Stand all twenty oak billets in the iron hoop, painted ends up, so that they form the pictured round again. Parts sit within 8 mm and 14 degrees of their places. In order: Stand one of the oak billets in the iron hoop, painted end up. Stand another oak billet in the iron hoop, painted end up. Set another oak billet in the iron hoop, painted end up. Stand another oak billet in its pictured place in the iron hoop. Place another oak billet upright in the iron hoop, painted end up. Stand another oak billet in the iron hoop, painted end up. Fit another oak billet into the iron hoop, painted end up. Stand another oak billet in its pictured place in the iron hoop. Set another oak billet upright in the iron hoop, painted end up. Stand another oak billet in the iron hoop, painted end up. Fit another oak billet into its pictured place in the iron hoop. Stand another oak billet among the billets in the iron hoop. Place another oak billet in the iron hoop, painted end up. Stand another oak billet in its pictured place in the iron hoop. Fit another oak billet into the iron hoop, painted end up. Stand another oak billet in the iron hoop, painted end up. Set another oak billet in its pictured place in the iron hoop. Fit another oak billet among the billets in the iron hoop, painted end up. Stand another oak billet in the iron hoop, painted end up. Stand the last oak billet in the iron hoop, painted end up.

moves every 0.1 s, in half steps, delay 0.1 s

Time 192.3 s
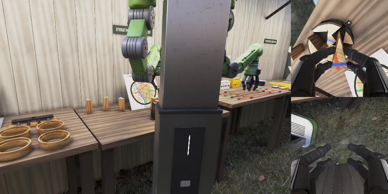C514 R679559556500600500589500545034t519475647i518525646m482525647r482475646e619525516 L525563569511599510405508529011t519513646i518486645m482477646r482523646e495530495

L501498496501506506500
L503498496501510508500
L505498495499514512500
L509498495500518516500
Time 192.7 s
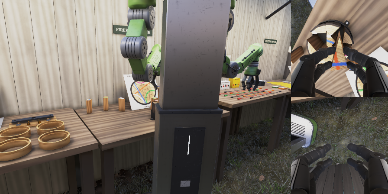C514 R679559556500600500589500545034t519475647i518525646m482525647r482475646e619525516 L526563569505599510407501536011t519513646i518486645m482477646r482523646e496529496

L511500495500522518500
L511500493500522518500
L511498493500522518500
L511498493500524518500
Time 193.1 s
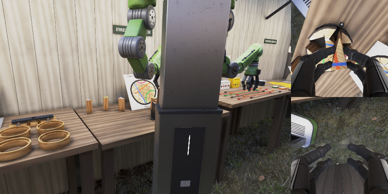C514 R679559556500600500589500545034t519475647i518525646m482525647r482475646e619525516 L528563568492599510415488551011t519513646i518486645m482477646r482523646e498526497

L511498495500522518500
L509500495502518516500
L507500495502516514500
L505500495501512510500
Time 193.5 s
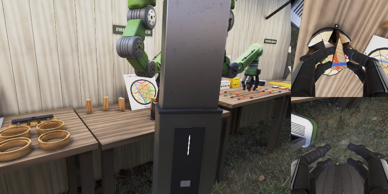C514 R679559556500600500589500545034t519475647i518525646m482525647r482475646e619525516 L530563567481597512426478563011t519513646i518486645m482477646r482523646e500524498

L504498498501508506500
hold
hold
hold
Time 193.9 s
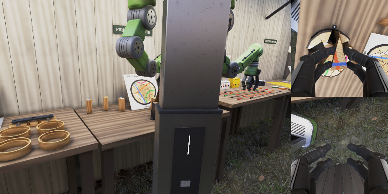C514 R679559556500600500589500545034t519475647i518525646m482525647r482475646e619525516 L531563567479597513429476566011t519513646i518486645m482477646r482523646e500523499

L498500496
L498504496
L500508498
L500510498
L498508498
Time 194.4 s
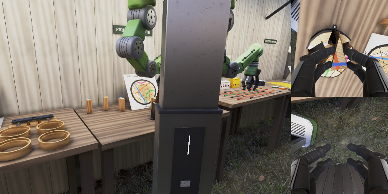C514 R679559556500600500589500545034t519475647i518525646m482525647r482475646e619525516 L531565567479597513428476566011t519513646i518486645m482477646r482523646e500524498

L500506498
L503502496
L507498493
L507498493
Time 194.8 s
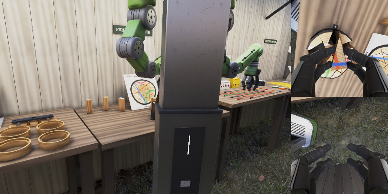C514 R679559556500600500589500545034t519475647i518525646m482525647r482475646e619525516 L532566566479597513428476566011t519513646i518486645m482477646r482523646e500525498

L503498496498500498500
L496500499495500493500
L490500503495500489500
L486502504497500488500
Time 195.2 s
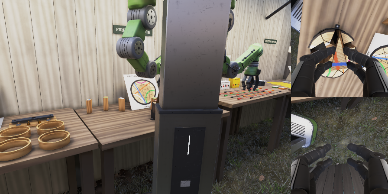C514 R679559556500600500589500545034t519475647i518525646m482525647r482475646e619525516 L532566567484598510427481566011t519513646i518486645m482477646r482523646e500525499

L486502504497500490500i500518493r500479492
L488500501495500491500
L488502501495500491500
L486502504495500491500
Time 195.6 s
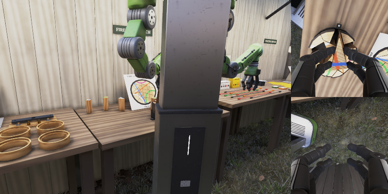C514 R679559556500600500589500545034t519475647i518525646m482525647r482475646e619525516 L530567568491599507426489567011t519513646i518486646m482477646r482523646e499526498

L488502503495500489500
L488502501495500489500
L488502501497500490500
L488502503497500492500
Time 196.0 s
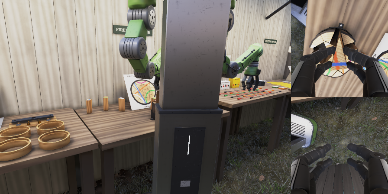C514 R679559556500600500589500545034t519475647i518525646m482525647r482475646e619525516 L528568569499600503426497567011t519513646i518486646m482477646r482523645e498527499

L492500501497500494500
hold
hold
L498504498
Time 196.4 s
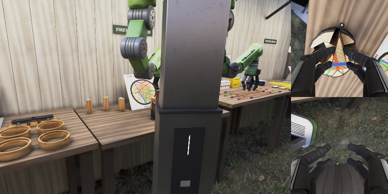C514 R679559556500600500589500545034t519475647i518525646m482525647r482475646e619525516 L527568569501600502426500567011t519513646i518486646m482477646r482523645e498527499

L498514498
L498530498
L498544500502498500500
L496550502502496500500
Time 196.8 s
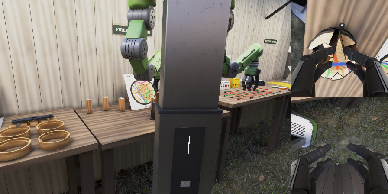C514 R679559556500600500589500545034t519475647i518525646m482525647r482475646e619525516 L527575569501600502425499566011t519513646i518486646m482477646r482523645e497530498

L496548500
L498538500
L500530498500502500500
L500526498500504500500
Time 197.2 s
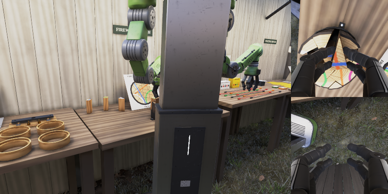C514 R679559556500600500589500545034t519475647i518525646m482525647r482475646e619525516 L527584570501600502425499566011t519513646i518486646m482477646r482523645e497533498

L500524498500504500500
L498516500
L498508498
L498502498
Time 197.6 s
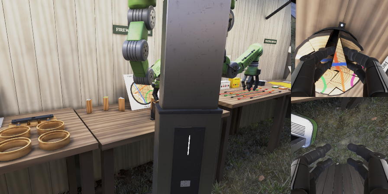C514 R679559556500600500589500545034t519475647i518525646m482525647r482475646e619525516 L527588570501600502426499567011t519513646i518486646m482477646r482523646e497535498

Lt500490496i500514495m500515495r500485495
L498498498t500497499i500505499m500505499r500495499
Lt500501500i500499500m500499500r500501500
Lt500501500i500499500m500499500r500501500
Lt500502500i500498500m500498500r500501500
Lt500502500i500498500m500498500r500502500
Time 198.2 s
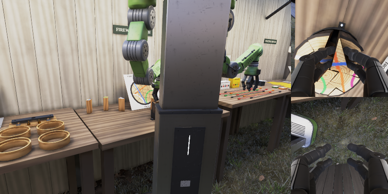C514 R679559556500600500589500545034t519475647i518525646m482525647r482475646e619525516 L527588570501600502426499567014t519514646i518484646m482476646r482524646e497535498

Lt500508500i500494500m500497500r500503500
Li500494500m500499500r500502500
Lm500501500r500500501
Lm500503500r500498500
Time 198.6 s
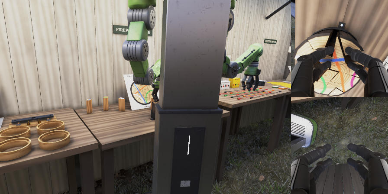C514 R679559556500600500589500545034t519475647i518525646m482525647r482475646e619525516 L527588570501600502426499567026t519521646i518479646m482473646r482527646e497535498

Lt500505500i500495500m500499500r500501500
Lt500507500i500493500m500496500r500503500
hold
hold
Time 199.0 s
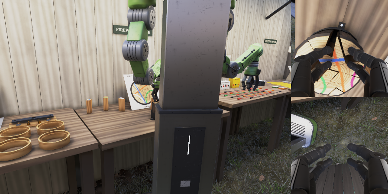C514 R679559556500600500589500545034t519475647i518525646m482525647r482475646e619525516 L527588570501600502426499567038t519527646i518473647m482473646r482528646e497535498

hold
hold
L500482498t500498500i500503500m500502500r500498500
L504466498t500496500i500504500m500504500r500496500
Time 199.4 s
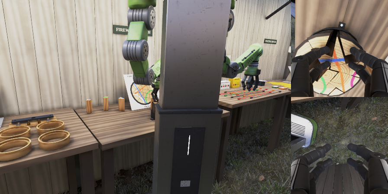C514 R679559556500600500589500545034t519475647i518525646m482525647r482475646e619525516 L527587570501600502426499567041t519529646i518471647m482471646r482529646e497534498

L518462500i500504500
L540466501500498500500t500499500i500503500
L573480505500494500500t500494499i500510498m500509498r500490498
L600492510500492500500t500499500i500502500m500501500r500498500
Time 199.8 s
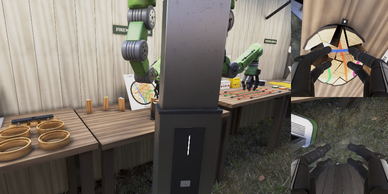C514 R679559556500600500589500545034t519475647i518525646m482525647r482475646e619525516 L536580571501600502425499566032t519525646i518477646m482476646r482524646e500532502

L616498510498490500500t500493499i500509498m500509498r500491498
L624500509498488498500t500502501i500496501m500497501r500504501
L626500509500486498500
L624498509500482498500i500494501
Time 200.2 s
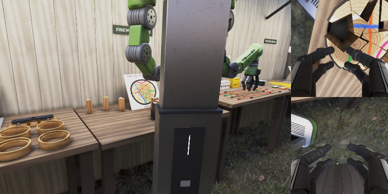C514 R679559556500600500589500545034t519475647i518525646m482525647r482475646e619525516 L563581573499600501419499559028t519523646i518479646m482478646r482522646e514530514

L624498509500480498500
L622500509500478498500
L608508509500480498500
L588518507500484498500
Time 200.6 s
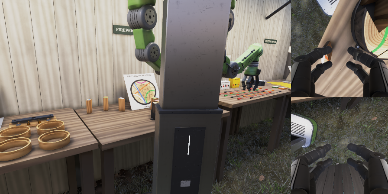C514 R679559556500600500589500545034t519475647i518525646m482525647r482475646e619525516 L589581576499600500411499546033t519524647i518476647m482476646r482524646e532523524

L555520503501488496500
L526518501
hold
L498502498500498498500
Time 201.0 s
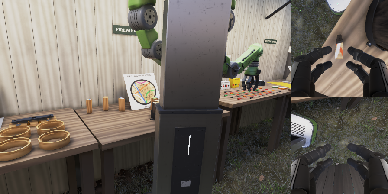C514 R679559556500600500589500545034t519475647i518525646m482525647r482475646e619525516 L597585577500600500409500541033t519524647i518476647m482476646r482524646e538520526

hold
hold
L500510498
L500520496
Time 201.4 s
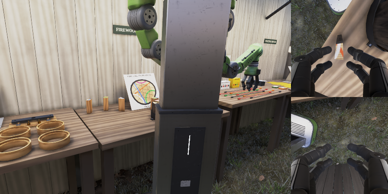C514 R679559556500600500589500545034t519475647i518525646m482525647r482475646e619525516 L597586577500600500408500540033t519524647i518476647m482476646r482524646e538520527

L498526496
L498528498
L496526499
L498520496t500497500i500503500m500502500r500498500
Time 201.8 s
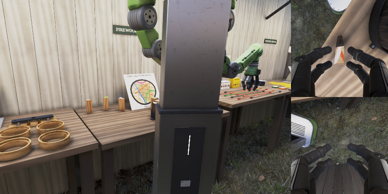C514 R679559556500600500589500545034t519475647i518525646m482525647r482475646e619525516 L597593576500600500408500540033t519524647i518476647m482476646r482524646e538520527

L500510498t500495500i500505500m500504500r500496500
Lt500495500r500496500
Lt500495500i500505500m500504500r500496500
Lt500495500i500505500m500504500r500496500
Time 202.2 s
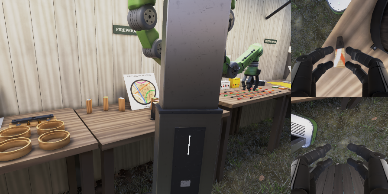C514 R679559556500600500589500545034t519475647i518525646m482525647r482475646e619525516 L597594576500600500408500540022t519519647i518480647m482480646r482520646e539520527

Lt500495500i500505500m500504500r500496500
Lt500495500i500505500m500499500r500499500
Lt500499500i500501500m500501500
Lt500494498i500508497m500509497r500491497
Lt500489495i500517493m500518494r500483494
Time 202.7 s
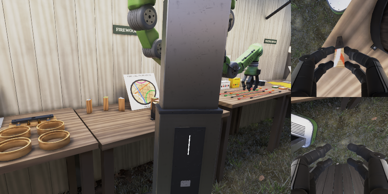C514 R679559556500600500589500545034t519475647i518525646m482525647r482475646e619525516 L597594576500600500408500540015t519515647i518484647m482481646r482518646e538520527

Lt500485493i500522490m500523491r500478491
Lm500521491
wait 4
L498496498
hold
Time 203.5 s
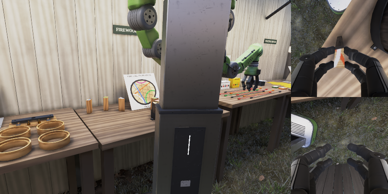C514 R679559556500600500589500545034t519475647i518525646m482525647r482475646e619525516 L597594576500600500408500540013t519514646i518485646m482482646r482517646e538521527

hold
hold
L498482496
L498458496
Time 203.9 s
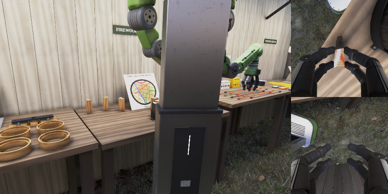C514 R679559556500600500589500545034t519475647i518525646m482525647r482475646e619525516 L597593576500600500408500540013t519514646i518485646m482482646r482517646e538521527

L498420498
L496388499500502500500
L488372497500504500500
L473380491500508502500
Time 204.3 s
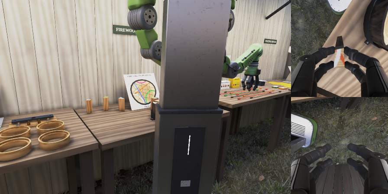C514 R679559556500600500589500545034t519475647i518525646m482525647r482475646e619525516 L596571576501600500409501542013t519514646i518485646m482482646r482517646e537518526

L442416485500518502500
L409458481498528502500
L382484476498536502500
L370496474498538502500
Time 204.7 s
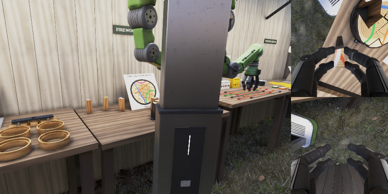C514 R679559556500600500589500545034t519475647i518525646m482525647r482475646e619525516 L579559573501600501419500558013t519514646i518485646m482482646r482517646e525519520

L364500472498538502500
L363500471500536502500
L365500470500534502500
L368502472499530504500
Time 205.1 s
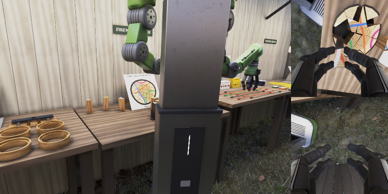C514 R679559556500600500589500545034t519475647i518525646m482525647r482475646e619525516 L550559567502600501437500578013t519514646i518485646m482482646r482517646e506521507

L380504476499524504500
L401506480499518504500
L434510486498512502500e475484463
L465516490500506502500e487490477
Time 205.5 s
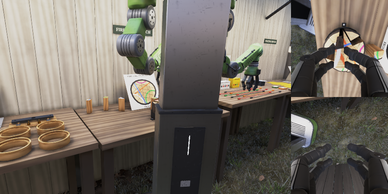C514 R679559556500600500589500545034t519475647i518525646m482525647r482475646e619524516 L529560563501600500449500586013t519514646i518485646m482482646r482517646e497519496

L483512496e495500491
L494504497e500502498
Le500498500
hold
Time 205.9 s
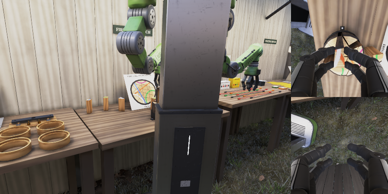C514 R679559556500600500589500545034t519475647i518525646m482525647r482475646e619524516 L527562562500600501450500586013t519514646i518485646m482482646r482517646e496519494

L498500498498500500500
L495502505494500497500
L491504511487500494500
L486506518481500490500
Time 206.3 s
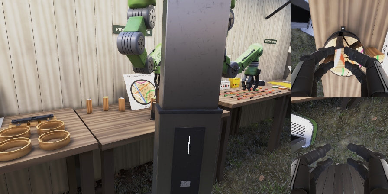C514 R679559556500600500589500545034t519475647i518525646m482525647r482475646e619525516 L526563564502600495450505586013t519514646i518485646m482482646r482517646e497518497

L483506522476500487500
L484506520478500487500
L487504512485500490500
L492500503491500495500
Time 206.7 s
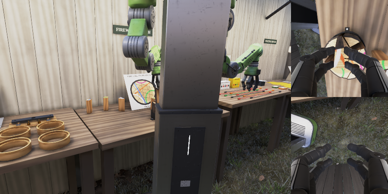C514 R679559556500600500589500545034t519475647i518525646m482525647r482475646e619524516 L524564568511597479451524584013t519514646i518485646m482482646r482517646e498515506

hold
hold
L500498498502500500500
hold
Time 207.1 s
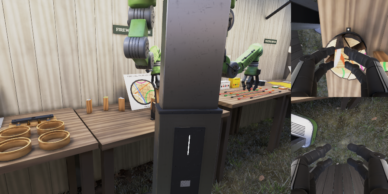C514 R679559556500600500589500545034t519475647i518525646m482525647r482475646e619524516 L524564568512597478451525584013t519514646i518485646m482482646r482517646e498514507

hold
hold
hold
L498500496
hold
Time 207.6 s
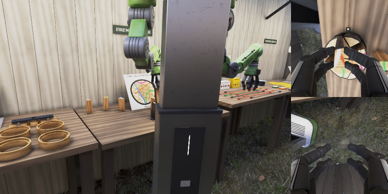C514 R679559556500600500589500545034t519475647i518525646m482525647r482475646e619524516 L524564568512597478451524584013t519514646i518485646m482482646r482517646e498514507

hold
hold
L498502498
L498506498
L498508498
